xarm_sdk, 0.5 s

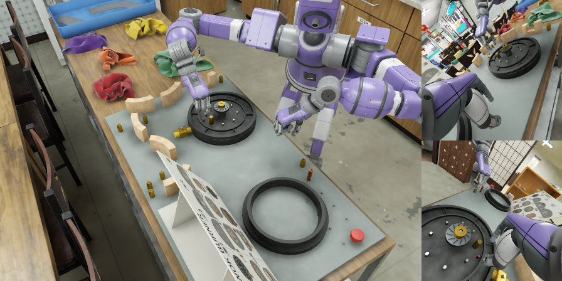R 433 -302 115, 1 2 -100, 57 82 2, 18, tips 15 23 124, 16 70 125, 7 43 71, -10 40 63. L 426 13 103, 1 1 -100, -38 93 1, 21, tips 15 -21 124, 15 -71 125, 6 -43 74, -10 -40 66. Base. Camera 1280 175 967, -61 -32 -73, -43 90 -4
right.set_servo_cartesian([432.6, -302.3, 115.1, 178.8, -0.1, 145.4])
right.set_gripper_position(160)
right.move_thumb(15.3, 23.4, 123.7)
right.move_index(15.5, 69.9, 124.7)
right.move_middle(6.7, 43.1, 71.0)
right.move_ring(-10.1, 40.3, 62.7)
left.set_servo_cartesian([425.6, 12.6, 103.4, 179.5, 0.5, -158.0])
left.set_gripper_position(190)
left.move_thumb(15.1, -20.9, 124.4)
left.move_index(15.3, -71.4, 125.3)
left.move_middle(6.0, -43.3, 74.1)
left.move_ring(-9.9, -40.0, 66.1)
base.move(0.0, 0.0, 0.0)

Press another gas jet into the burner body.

right.set_servo_cartesian([453.6, -403.5, 119.8, 183.0, -0.3, 123.9])
right.set_gripper_position(157)
right.move_thumb(15.4, 23.6, 124.7)
right.move_index(15.5, 69.2, 125.7)
right.move_middle(6.6, 43.4, 73.7)
right.move_ring(-10.1, 40.4, 65.3)
left.set_servo_cartesian([452.8, 64.1, 99.8, 179.6, 0.4, -145.2])
left.set_gripper_position(155)
left.move_thumb(15.1, -23.7, 124.6)
left.move_index(15.4, -69.4, 125.9)
left.move_middle(6.0, -43.4, 73.2)
left.move_ring(-9.9, -40.7, 65.5)
base.move(0.0, 0.1, 0.0)
